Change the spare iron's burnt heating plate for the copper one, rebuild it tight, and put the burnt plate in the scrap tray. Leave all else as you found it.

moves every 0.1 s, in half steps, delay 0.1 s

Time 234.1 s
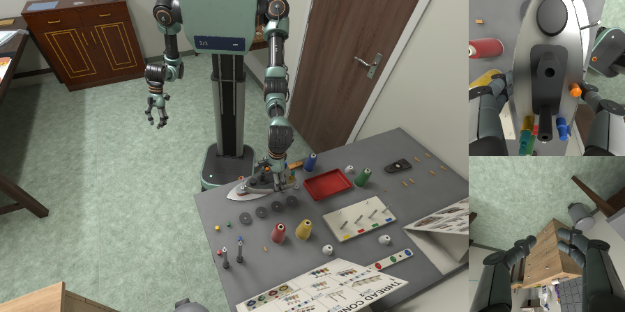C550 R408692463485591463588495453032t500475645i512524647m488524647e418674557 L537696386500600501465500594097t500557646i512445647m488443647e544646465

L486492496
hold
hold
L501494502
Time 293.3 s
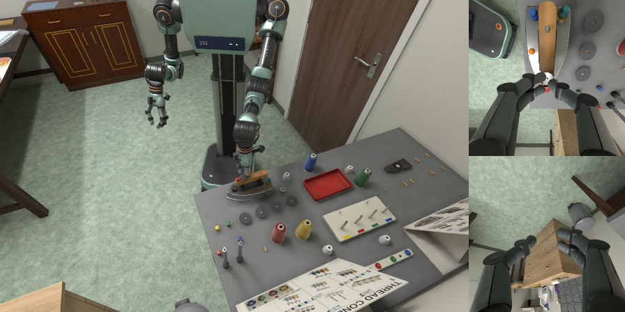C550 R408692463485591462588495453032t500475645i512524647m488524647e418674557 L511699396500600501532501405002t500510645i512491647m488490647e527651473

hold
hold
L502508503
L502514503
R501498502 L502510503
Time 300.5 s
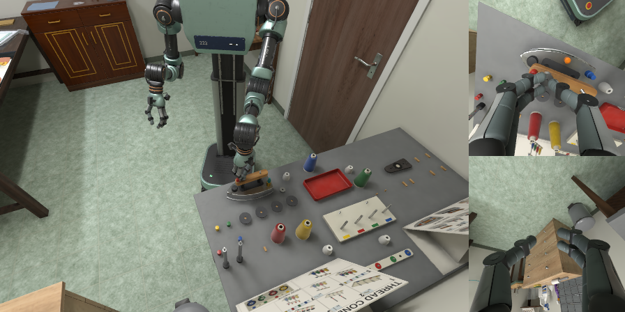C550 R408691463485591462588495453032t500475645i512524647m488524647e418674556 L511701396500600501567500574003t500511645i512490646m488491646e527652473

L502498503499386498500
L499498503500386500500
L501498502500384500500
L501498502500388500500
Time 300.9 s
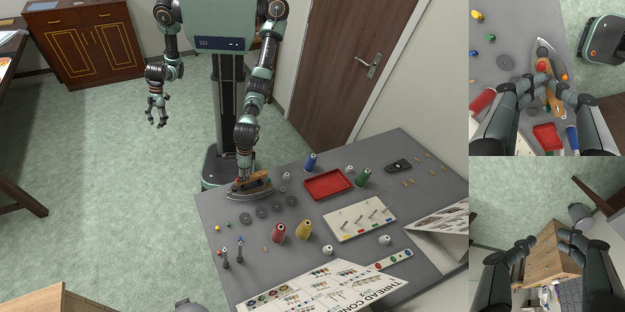C550 R408692463485591462588495453032t500475645i512524647m488524647e418674556 L511701396500600501488499599003t500511645i512490646m488491646e527652473

L501498502500388500500
L501498502500386500500
L501498502499386498500
L502498503499388498500
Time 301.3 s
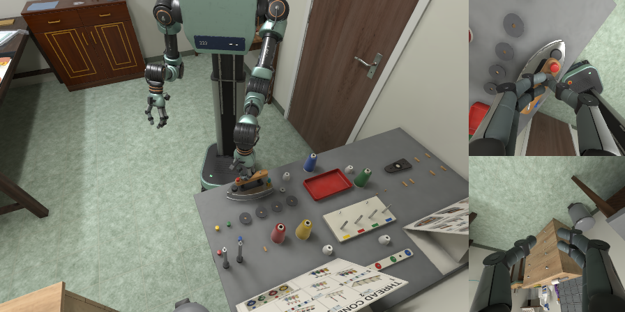C550 R408692463485591462588495453032t500475645i512524647m488524647e418674556 L511701396500600501418500557003t500511645i512490646m488491646e527652473

L500498504500386500500
L501498502500386500500
L501498502500386500500
L501498502499386498500
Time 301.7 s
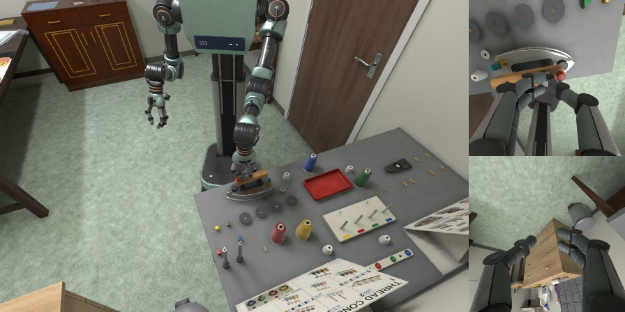C550 R408692463485591462588495453032t500475645i512524647m488524647e418674556 L511701396500600501403500475003t500511645i512490646m488491646e527652473

L501498502499386498500
L501498502500388500500
L501504502500422500500
L501510502500468500500
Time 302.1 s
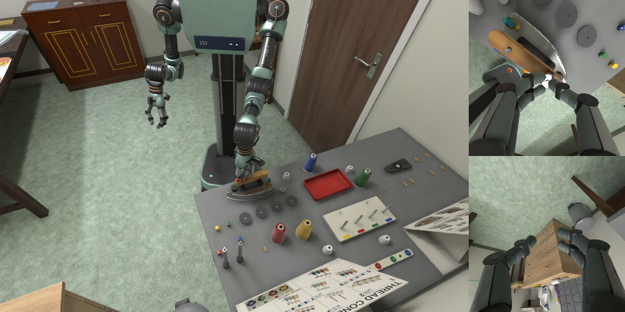C550 R408692463485591462588495453032t500475645i512524647m488524647e418674556 L511701396500600501452501412003t500511645i512490646m488491646e527652473

L501510502500526500500
L502510503500580500500
L502510503500608500500t500501501
L502508503502616499500
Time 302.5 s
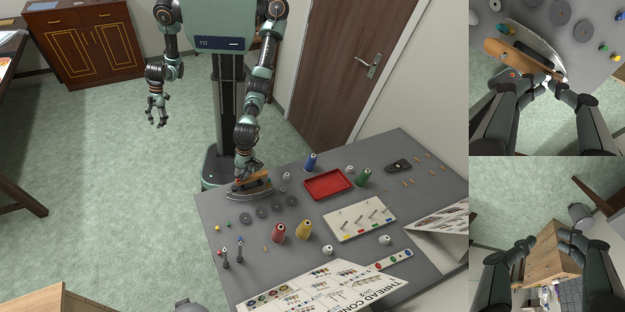C550 R408692464485591462588495453032t500475645i512524647m488524647e418674556 L511702395500600500421500439002t500510645i512490646m488491646e527651473

L503508505502616499500t500502501i500500501
L501510506503616501500m500499501
L500510509503616501500
L502508508502620499500t500503502
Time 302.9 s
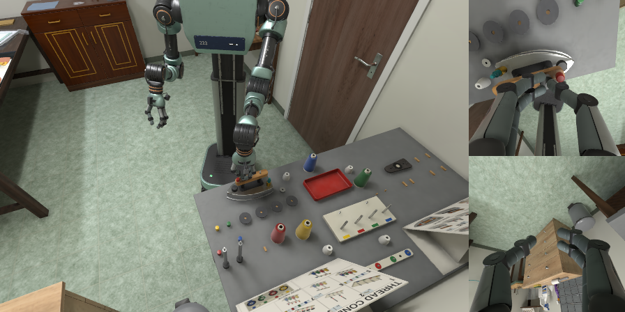C550 R408692463485591462588495453032t500475645i512524647m488524647e418674556 L511702395500600500400500508000t500509644i512490647m488492646e527651473

L502508508500616500500t500504502
L503508505501618502500m500496502
L503510505502616499500t500505502
L506510506502616499500
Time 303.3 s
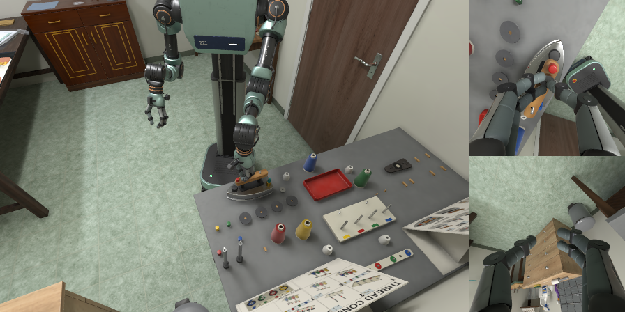C550 R408692463485591462588495453032t500475645i512524647m488524647e418674556 L511702395499600500441500581000t500509645i512490647m488493646e527652473

L506510506502616499500t500505503m500495502
L505510504502618499500t500506503i500501499
L505510504500618500500m500494502
L506510503500620500500
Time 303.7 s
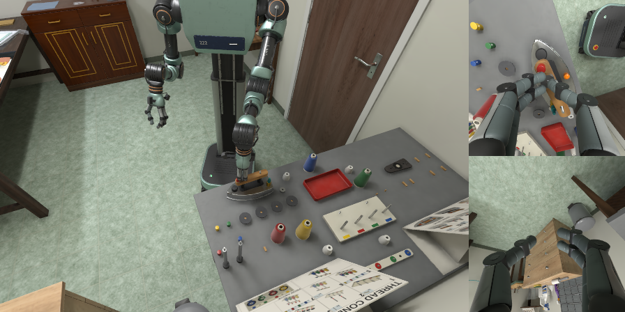C550 R408692464485591462588495453032t500475645i512524647m488524647e418674556 L510702395500600500521500598002t500510645i512490647m488491647e527651473

L507512505502618499500
L506512503502618499500t500506502
L505512502501618502500
L505512502501616502500
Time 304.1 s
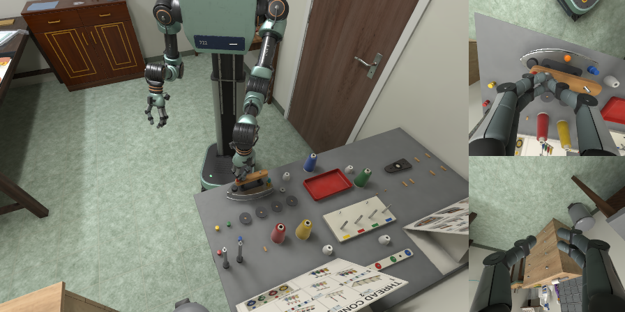C550 R408691464485591462588495453032t500475645i512524647m488524647e418674556 L511702396500600500588500547002t500510645i512491646m488490647e527651473

L505512502500616500500
L504512503500616500500
L504512503500616500500
L502510503502618499500t500504501
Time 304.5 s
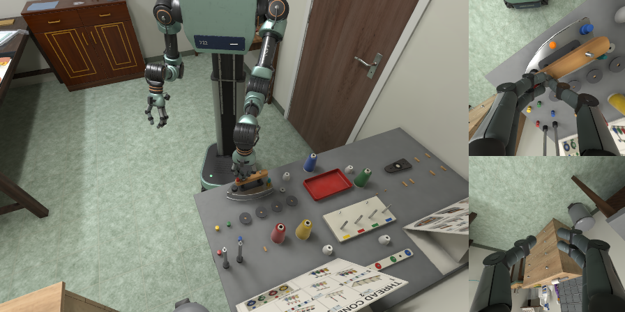C550 R408692463485591462588495453032t500475645i512524647m488524647e418674556 L511702396500600500594500465005t500513647i512491646m488491646e527651473

L503510505502616499500t500499500
L504510507502618499500t500497499
L506510506500618500500t500496499i500501501
L506508506500596500500m500494502
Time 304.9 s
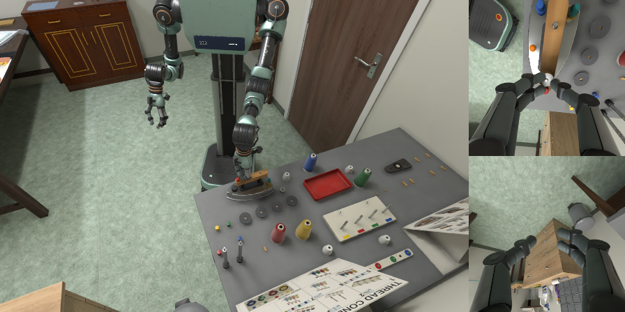C550 R408692463485591462588495453032t500475645i512524647m488524647e418674556 L510702395500600500536500407005t500513647i512490646m488492646e527651473

L507500505502552499500t500497499
L506496503
L504496503500504500500
hold
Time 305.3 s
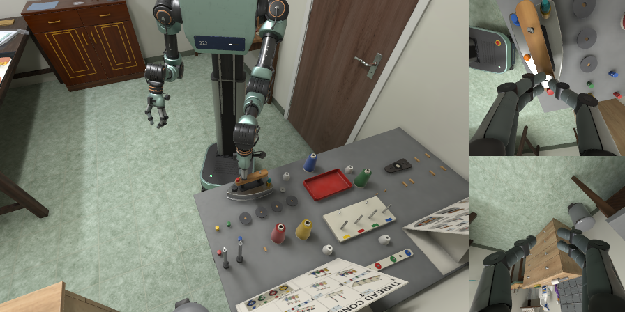C550 R408692463485591463588495453032t500475645i512524647m488524647e418674556 L511702396500600501504501400004t500511646i512491647m488488647e527651473

Lt500501500m500499501
hold
Lm500503500
L500498500500496500500t500503500i500497500m500501499
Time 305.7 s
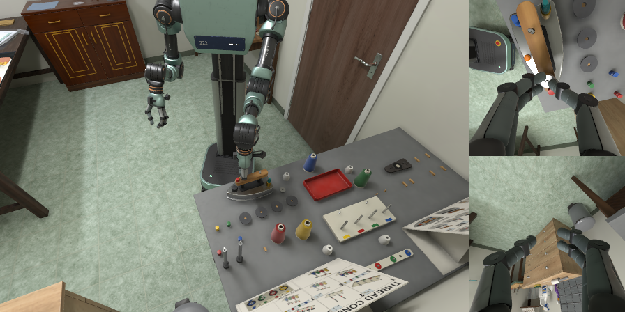C550 R408691463485591462588495453032t500475645i512524647m488524647e418674556 L511702396500600501503501400005t500511646i512491647m488487648e527652473

L500498500500458500500t500511500i500488500m500492499
L501496502500414500500t500514500i500485500m500487499
L501494502500390500500
L501494502498384501500
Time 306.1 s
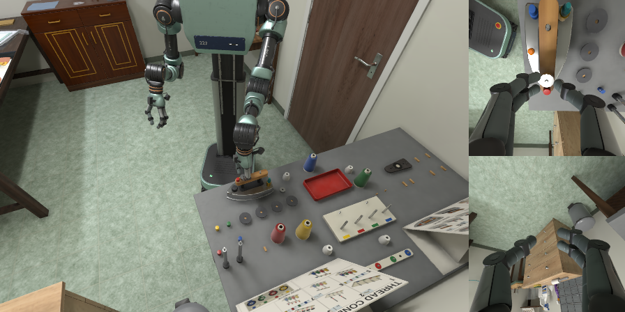C550 R408692463485591462588495453032t500475645i512524647m488524647e418674556 L511701396500600501544501410025t500522646i512480647m488480647e527652473

L501496502498386501500m500498500
L502498503500384500500
L503498501500384500500
L501498502500388500500
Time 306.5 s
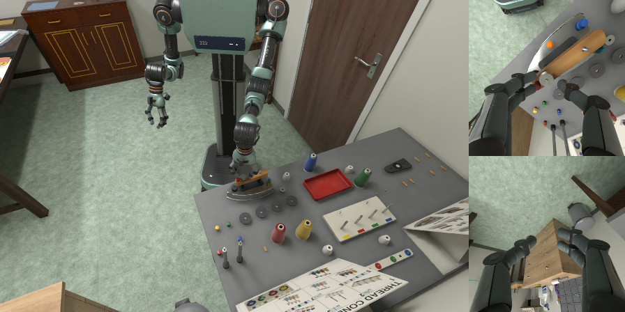C550 R408692463485591462588495453032t500475645i512524647m488524647e418674556 L511701396500600500599500485033t500526646i512476647m488476647e527652473

L501498502501386502500
L501498502501386502500
L502498503500386500500
L502498503500386500500
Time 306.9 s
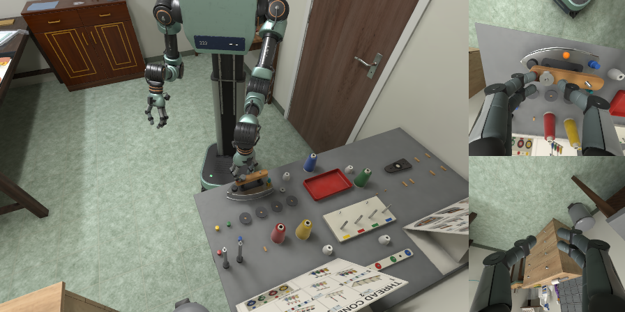C550 R408692463485591462588495453032t500475645i512524647m488524647e418674556 L511701396499600500577501564033t500526646i512476647m488476647e527652473

L501498502500384500500
L501498502500384500500
L501498502500386500500
L501498502500388500500
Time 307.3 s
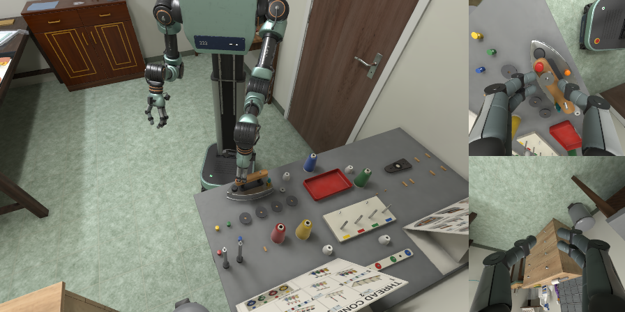C550 R408692463485591462588495453032t500475645i512524647m488524647e418674556 L511701396500600500513500599033t500526646i512476647m488476647e527652474

L501498502500384500500
L499498503500386500500
L499498503500388500500
L501500502500392500500
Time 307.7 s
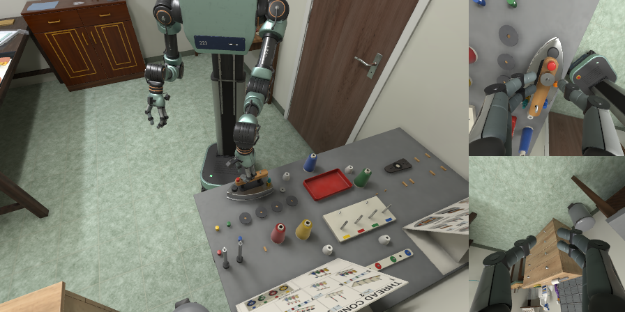C550 R408692463485591462588495453032t500475645i512524647m488524647e418674556 L511701396500600500434500575033t500526646i512476647m488476647e527652473

L501506502500426500500
L501514502
L502518503
L502516503
